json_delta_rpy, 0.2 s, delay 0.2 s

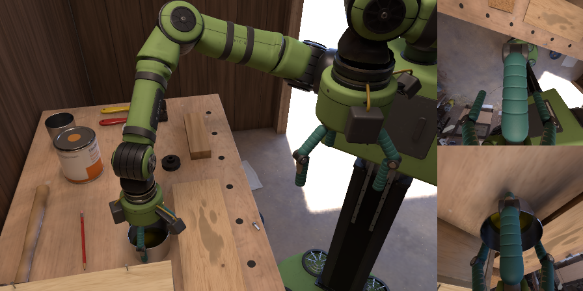R 484 -356 36, 0 0 -100, -86 -50 0, 87. L 413 -23 362, 0 0 -100, 0 -100 0, 102. Camera 810 61 712, -63 -45 -63, -57 82 -1

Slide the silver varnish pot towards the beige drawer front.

{"right": {"grip": 1.00}}
